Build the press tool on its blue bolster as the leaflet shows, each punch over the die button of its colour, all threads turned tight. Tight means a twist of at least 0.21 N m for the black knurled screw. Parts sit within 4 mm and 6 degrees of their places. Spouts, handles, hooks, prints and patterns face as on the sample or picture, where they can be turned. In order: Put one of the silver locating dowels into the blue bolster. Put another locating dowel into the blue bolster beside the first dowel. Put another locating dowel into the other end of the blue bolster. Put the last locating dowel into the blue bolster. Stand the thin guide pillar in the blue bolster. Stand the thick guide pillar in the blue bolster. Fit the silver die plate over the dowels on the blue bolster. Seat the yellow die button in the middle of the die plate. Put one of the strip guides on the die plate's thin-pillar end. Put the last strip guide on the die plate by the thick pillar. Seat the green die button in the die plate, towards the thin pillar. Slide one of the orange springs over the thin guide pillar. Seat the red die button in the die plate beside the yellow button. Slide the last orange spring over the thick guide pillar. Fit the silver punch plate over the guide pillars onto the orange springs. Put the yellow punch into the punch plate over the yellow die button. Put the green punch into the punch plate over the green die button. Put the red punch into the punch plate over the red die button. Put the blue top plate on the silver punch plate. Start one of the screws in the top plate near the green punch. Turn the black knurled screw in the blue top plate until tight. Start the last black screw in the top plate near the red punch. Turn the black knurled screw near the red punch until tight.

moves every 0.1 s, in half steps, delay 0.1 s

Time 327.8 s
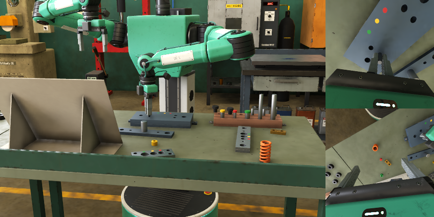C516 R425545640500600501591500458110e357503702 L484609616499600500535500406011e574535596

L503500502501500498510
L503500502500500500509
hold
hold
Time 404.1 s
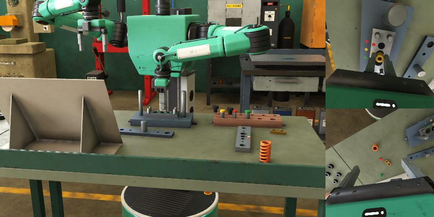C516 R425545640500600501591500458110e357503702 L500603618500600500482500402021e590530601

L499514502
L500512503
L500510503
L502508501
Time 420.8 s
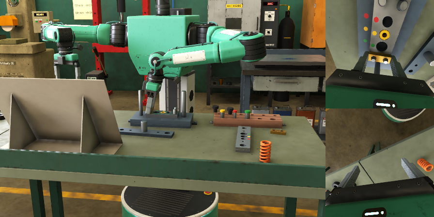C516 R384585681500600500591500458110e343531764 L485606620481598503483500401056e586537599

hold
L504522501
L506514502e496500499
L505506504e496498499
L503502502498500499510e494494498
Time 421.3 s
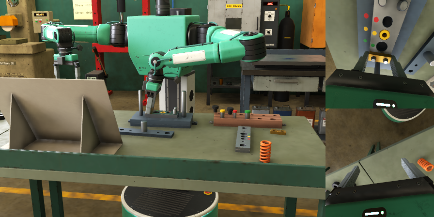C516 R384585681500600500591500458110e343531764 L485606620481598503483500401056e586537599

L503500502500502500508e496496499
Le497504500
L504498501498500499500
L503498502
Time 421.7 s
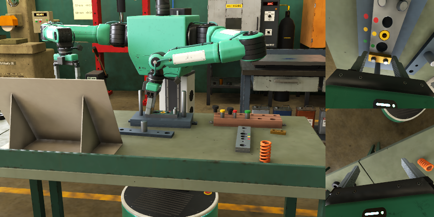C516 R384585681500600500591500458110e343531764 L485607620481598504483500402064e586537599

hold
hold
hold
L503486500
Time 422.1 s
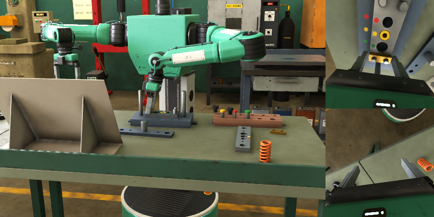C516 R384585681500600500591500458110e343530764 L485606621482598503483500402064e585536599

L506470499
L517450498503496500500
L535436492504490498500
L561434484505482497500
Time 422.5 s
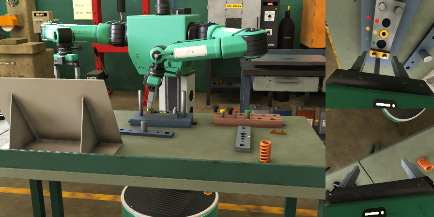C516 R384585681500600500591500458110e343530764 L488598620482598504485501401064e587534600

L581438477507476495511e578468536
L592442473508474493500
L596446471508472493500
L600460469506470492500
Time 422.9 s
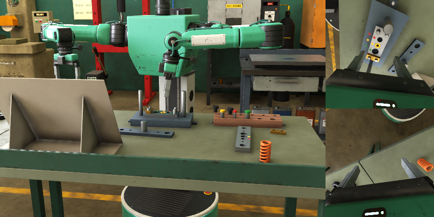C516 R384585681500600500591500458110e343531764 L505585614485599505503506400075e604527608

L604476467507468491500
L607494467507468491500
L607508467507468491500e570512563
L607520467507468491500e557510560
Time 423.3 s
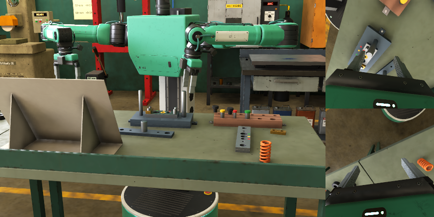C516 R384585681500600500591500458110e343530764 L528581607490599508528510404075e623528621

L604526467506468489500
L603532469506470489500
L600534469506470489500
L602534468503470490500
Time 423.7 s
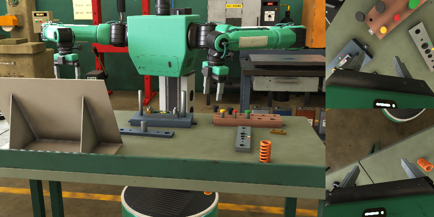C516 R384585681500600500591500458110e343531764 L551587599495599511551512415075e635532635

L602534468503470490500
L602536471503468490500
L600534469503468490500
L600534469503470490500
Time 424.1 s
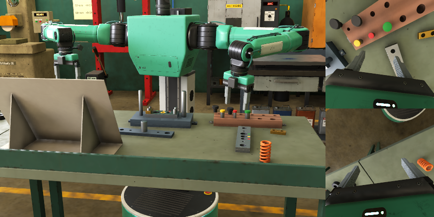C516 R384585681500600500591500458110e343531764 L573596592499599514570510430075e642534646

L600534469501470488500
L600534469501470488500
L599534471501470488500
L588530472501474488500
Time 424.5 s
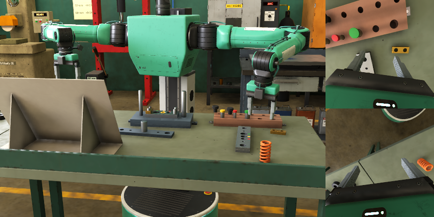C516 R384585681500600500591500458110e343531764 L596604584504599516585505448075e645535652

L571528477500478490500
L544526486499486494500
L521524496500494497500
L506512499
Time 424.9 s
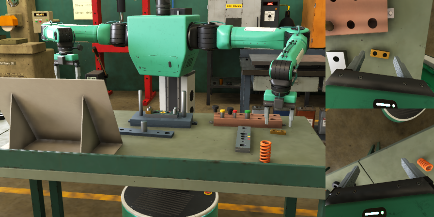C516 R384585681500600500591500458110e343531764 L609610580507598518592501461075e646535652

hold
hold
hold
hold
hold
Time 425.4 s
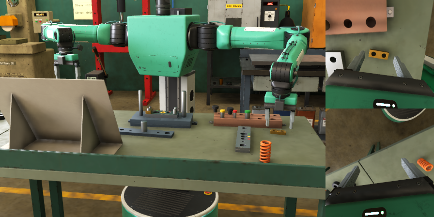C516 R384585681500600500591500458110e343531764 L610611580507598518592500461075e646535652

L498498503
hold
L498498503
hold
hold
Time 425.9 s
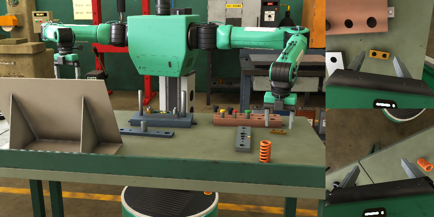C516 R384585681500600500591500458110e343531764 L609611580507598518592500461075e646535652

hold
L500510500
L500522500500502500500
L499526502
L499524502
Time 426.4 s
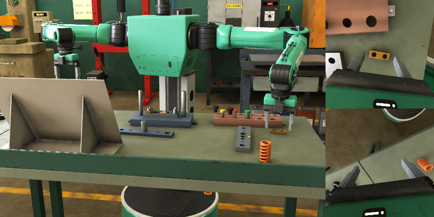C516 R384585681500600500591500458110e343531764 L609614580507598518592500460075e645536651

L500514503
hold
hold
L500498500498500499460
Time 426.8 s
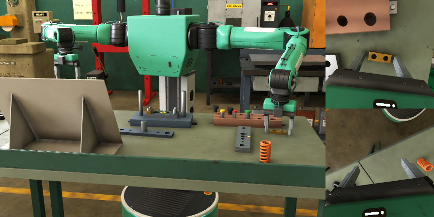C516 R384585681500600500591500458110e343531764 L609618580507598518592500460075e645536650

L500498500498500499460
L499498502500500500460
L500498503500500500490
L500498503500500500490
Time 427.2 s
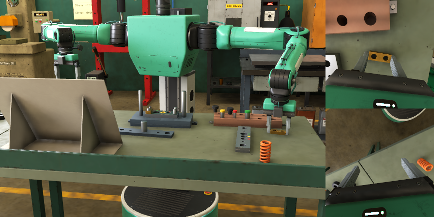C516 R384585681500600500591500458110e343531764 L609618580508598517592500460056e645536650

L500498503500500500490
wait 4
L499486502
L495472503500502500500
L479460511499508502500
L458452518499516502500
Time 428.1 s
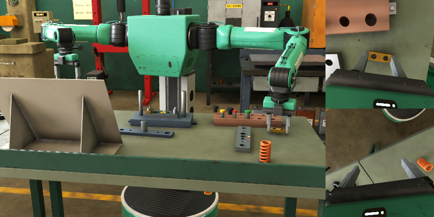C516 R384585681500600500591500458110e343531764 L609615580508598517591500460056e645536651

L436454526499526502500
L417458531499532502500
L409460535499534502500
L409460535499536502500
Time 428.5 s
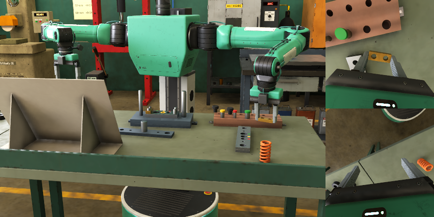C516 R384585681500600500591500458110e343531764 L595606585510598515583500444056e645535651

L409460535499536502500
L408460537499536502500
L409460535499534502500
L409462535499534502500
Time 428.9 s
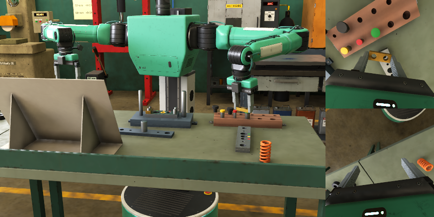C516 R384585681500600500591500458110e343531764 L575597592512599510564500423056e642535644

Re501500498 L409462535500536500500e460490444
L409460535500536500500e453486437
L409460535500536500500e445484434
L410462536501536498500
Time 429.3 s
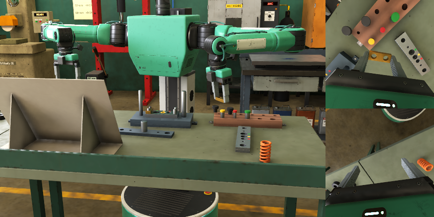C516 R384585681500600500591500458110e343531764 L555589600514599506541499409056e633533632

L409462535501536498500
L409464535498536499500
L406472536500536497500
L406484538501536498500
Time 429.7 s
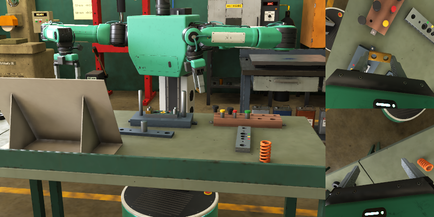C516 R384585681500600500591500458110e343531764 L534581607517599501514499401056e618530617

L414494535501534498500e408484446
L427506529501528498500
L451526520501520498500
L476546511500510500500
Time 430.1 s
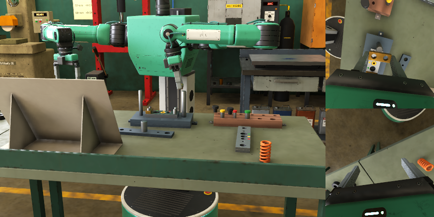C516 R384585681500600500591500458110e343531764 L515580614519598497488500401056e598527604

L492564504500504500500
L500570500
L503556500
L502534501
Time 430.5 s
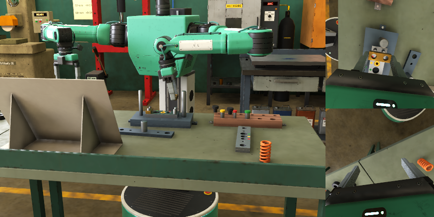C516 R384585681500600500591500458110e343531764 L512593616519598497483500401056e593534602

L503514502
hold
L502498501
hold
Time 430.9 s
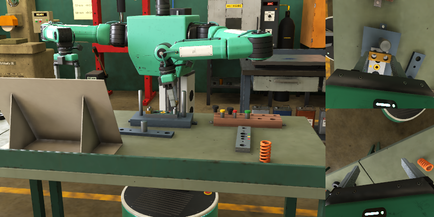C516 R384585681500600500591500458110e343531764 L512598616519598497483500401056e593536602

hold
hold
L503498502
L504498501
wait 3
L500504503500500503500
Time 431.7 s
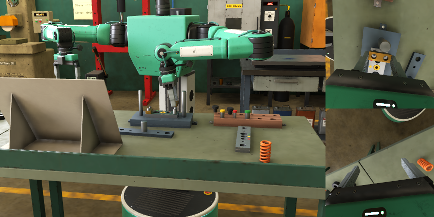C516 R384585681500600500591500458110e343531764 L512598616519598497483500401056e593536602

L500508503501500506500
L502508501499500507500
L502506501499500507500
hold
